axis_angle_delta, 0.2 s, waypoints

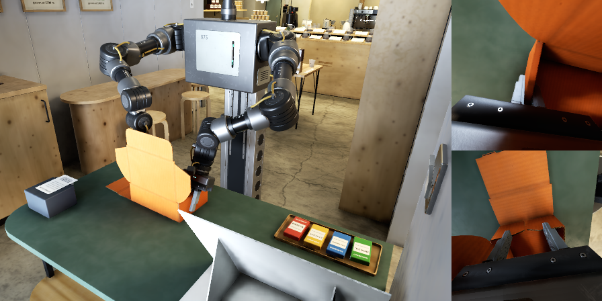R 522 -59 81, 0 1 -100, -100 0 0, 65. L 542 175 29, 44 -1 -90, -1 -100 1, 9. Base. Camera 1262 775 672, -77 -49 -42, -55 84 2

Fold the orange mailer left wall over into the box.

right position: -0.1 -0.1 -1.3; rotation: -0.99 -0.08 -0.15 0.5; gripper: 6.4
left position: 0.2 0.2 -0.1; rotation: 0.90 -0.10 0.43 0.2; gripper: 0.0
base: 0.0 0.0 0.0
